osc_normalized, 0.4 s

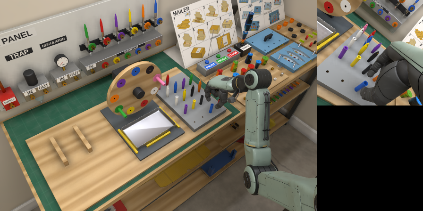R -20 -584 902, 2 -6 -100, 25 -97 6, 16, tips 19 32 148, 20 81 150, 8 52 89, -13 49 80. Base. Camera 517 27 1732, -28 -61 -74, -92 39 3

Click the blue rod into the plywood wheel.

[-0.003, 0.004, -0.112, 0.000, 0.000, 0.000, 0.89, 0.000, 0.034, 0.002, -0.004, -0.051, 0.001, 0.000, 0.000, 0.000, 0.000, 0.000, 0.000, 0.000, 0.000, 0.000]
